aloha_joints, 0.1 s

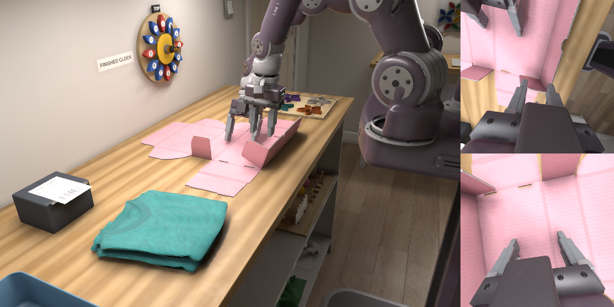R joints -6 47 27 73 48 39 -122, 512 -35 20, 1 47 -88, 100 -2 0, 80. L joints -20 27 9 117 -3 23 -67, 398 68 110, 7 0 -100, -100 0 -7, 40. Torso joints 726. Base. Camera 46 940 492, 41 -80 -43, -89 -45 -3
[-0.355, 0.469, 0.161, 2.045, -0.055, 0.403, -1.163, 0.43, -0.110, 0.823, 0.480, 1.273, 0.838, 0.679, -2.136, 0.85, 0.726, 0.000, 0.000, 0.000]

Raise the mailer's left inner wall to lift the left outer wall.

[-0.259, 0.491, 0.136, 1.986, -0.033, 0.482, -1.062, 0.53, -0.116, 0.835, 0.495, 1.266, 0.866, 0.659, -2.163, 0.85, 0.726, 0.000, 0.000, 0.000]
